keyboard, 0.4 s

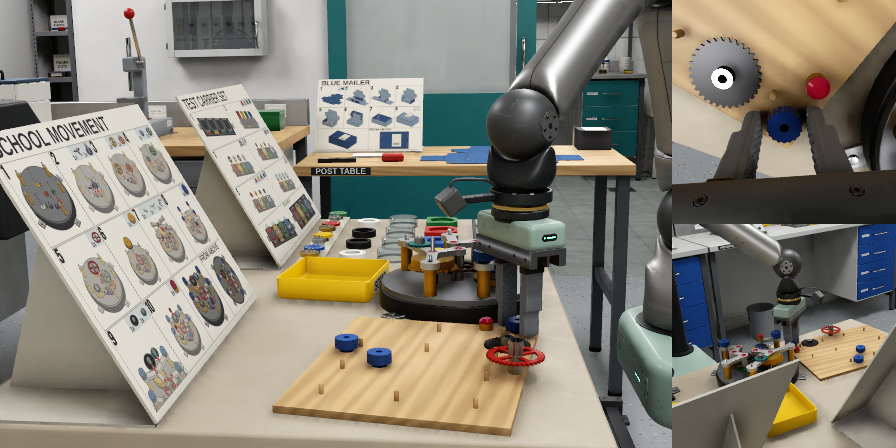R 201 314 1015, 0 100 0, -39 0 92, 34. Base. Camera 337, 0 19 98, 100 2 0

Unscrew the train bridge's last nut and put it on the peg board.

> r19 w1 e3
